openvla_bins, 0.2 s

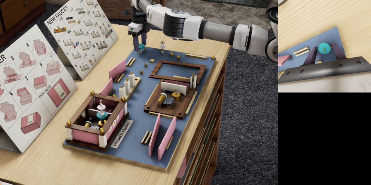R 5 -209 2058, 4 82 57, 52 -50 69, 53. Base. Camera 1060, -2 -82 -57

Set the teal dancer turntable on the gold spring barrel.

128 128 128 128 128 128 76 128 128 128
